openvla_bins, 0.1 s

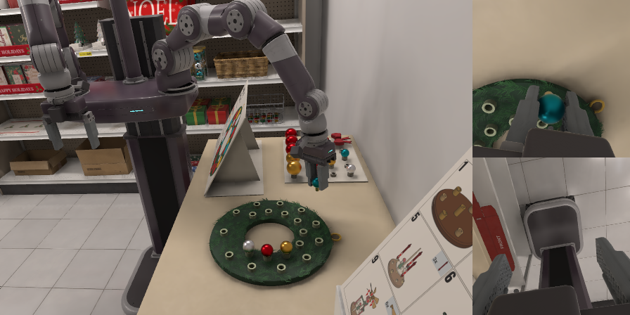R -427 -37 917, 8 88 46, -99 3 11, 94. L 224 69 941, 16 90 41, 61 24 -76, 28. Base. Camera 616, -8 -88 -46

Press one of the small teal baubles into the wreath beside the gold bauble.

128 128 128 128 128 128 255 120 137 113 129 136 132 0 128 128 128
